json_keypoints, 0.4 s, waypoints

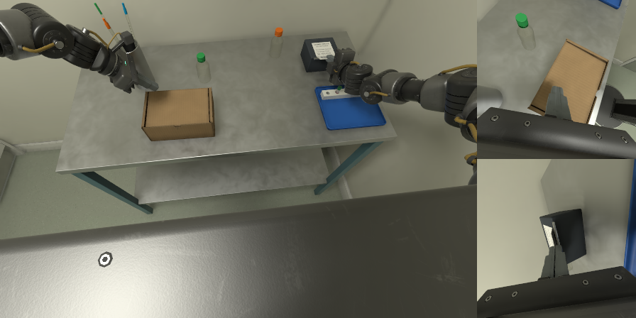R 766 -432 90, 91 0 -40, -40 0 -91, 0. L 641 201 155, 14 -56 -82, -97 -23 0, 0. Base. Camera 111 -7 688, 42 -5 -91, -11 -99 0
{"right": {"points": [655.9, -431.9, 138.6, 769.7, -431.5, 99.4, 761.7, -431.5, 81.1]}, "left": {"points": [624.5, 268.2, 253.1, 631.1, 199.0, 154.9, 650.5, 203.7, 154.9]}, "base": [0.0, 0.0, 0.000]}

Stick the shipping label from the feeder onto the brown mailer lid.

{"right": {"points": [636.8, -422.1, 197.7, 750.6, -421.6, 158.1, 742.4, -421.6, 139.8]}, "left": {"points": [624.2, 268.3, 253.3, 630.8, 199.0, 155.0, 650.2, 203.7, 155.1]}, "base": [-0.2, 0.0, 0.000]}
